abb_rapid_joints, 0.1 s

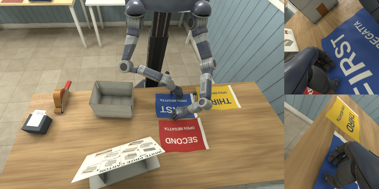R joints 16 41 -81 79 59 -55 -32, 391 102 816, 0 0 -100, 6 100 0, 31, tips 15 24 124, 22 70 125, 4 70 125, -13 70 121, -27 72 109. L joints 16 55 -58 37 82 -74 -87, 569 90 815, 0 0 -100, 5 100 0, 31, tips 15 -24 124, 21 -70 125, 4 -69 125, -13 -71 122, -28 -72 109. Torso joints 630. Base. Camera 973 -227 1745, -54 6 -84, 5 100 3
T_ROB_R: MoveAbsJ [15.6,40.9,-81.1,79.4,59.0,-54.9,-32.4], vmax, fine, tool0;
T_ROB_R: g_MoveTo 30.9;
T_ROB_R: Set_thumb [14.8,24.0,124.3];
T_ROB_R: Set_index [21.6,69.8,125.5];
T_ROB_R: Set_middle [3.9,70.0,125.2];
T_ROB_R: Set_ring [-12.5,70.5,121.3];
T_ROB_R: Set_little [-27.3,72.2,109.0];
T_ROB_L: MoveAbsJ [16.2,54.8,-57.6,37.2,82.4,-73.8,-87.2], vmax, fine, tool0;
T_ROB_L: g_MoveTo 31.0;
T_ROB_L: Set_thumb [14.9,-23.6,124.2];
T_ROB_L: Set_index [21.2,-69.8,125.0];
T_ROB_L: Set_middle [3.9,-69.4,124.8];
T_ROB_L: Set_ring [-12.7,-70.6,121.5];
T_ROB_L: Set_little [-27.6,-72.2,109.5];
Set_torso [629.9];
Set_base [0.0,0.0,0.0];

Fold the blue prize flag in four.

T_ROB_R: MoveAbsJ [15.6,40.8,-81.1,79.1,59.1,-54.8,-32.6], vmax, fine, tool0;
T_ROB_R: g_MoveTo 28.6;
T_ROB_R: Set_thumb [14.8,26.5,124.3];
T_ROB_R: Set_index [21.1,67.2,125.5];
T_ROB_R: Set_middle [3.9,67.5,125.2];
T_ROB_R: Set_ring [-12.5,68.0,121.3];
T_ROB_R: Set_little [-27.3,69.8,109.0];
T_ROB_L: MoveAbsJ [15.9,54.7,-57.5,36.4,82.5,-73.6,-87.7], vmax, fine, tool0;
T_ROB_L: g_MoveTo 29.1;
T_ROB_L: Set_thumb [14.9,-26.1,124.2];
T_ROB_L: Set_index [21.2,-67.9,125.0];
T_ROB_L: Set_middle [3.9,-67.5,124.8];
T_ROB_L: Set_ring [-12.7,-68.1,121.5];
T_ROB_L: Set_little [-27.6,-69.8,109.5];
